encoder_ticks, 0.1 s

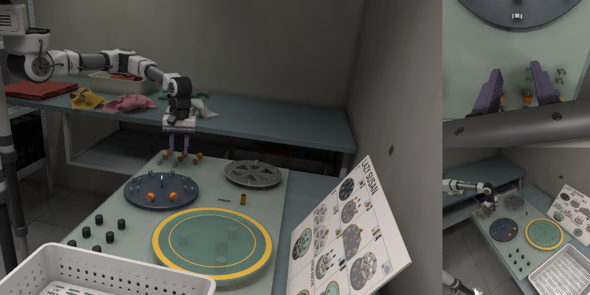R joints -33 88 95 109 94 85 36, 681 -173 101, 0 0 -100, -93 37 -1, 37. Torso joints 638. Base. Camera 313 -1303 579, 40 84 -36, 91 -40 7
1670,3050,3131,3291,3114,3020,2454,37,638,0,0,2048

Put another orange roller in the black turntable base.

1606,3058,3137,3284,3110,3013,2591,37,638,0,0,2048
